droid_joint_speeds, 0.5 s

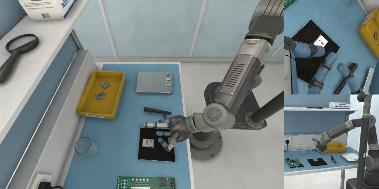R joints 2 11 57 116 111 -48 6, 453 317 996, 72 2 -69, 3 -100 0, 38, tips 0 -27 132, 115 0 129, 0 27 132, 4 0 140. Camera 467 516 1582, 10 -56 -82, -99 -7 -7

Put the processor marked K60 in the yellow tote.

[-0.06, 0.43, -0.10, -0.28, 0.00, -0.07, -0.17, 0.75, 0.000, 0.000, 0.000, 0.000, 0.000, 0.000, 0.000, 0.000, 0.000, 0.017, 0.000, -0.019]
